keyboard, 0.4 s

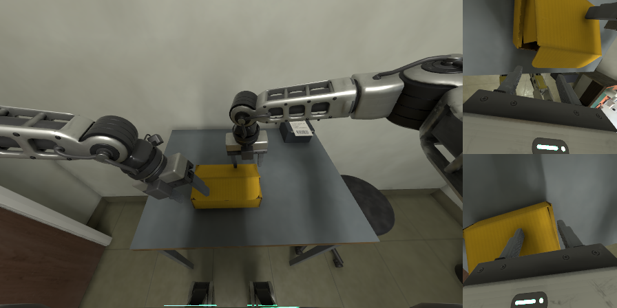R 52 395 316, 11 99 6, 99 -10 -1, 68. L -99 355 184, 44 90 1, 90 -44 2, 69. Base. Head 0 48. Camera 1309, 0 74 67, 100 0 0

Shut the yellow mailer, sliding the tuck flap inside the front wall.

L> d52 f18 s23 j9 x69
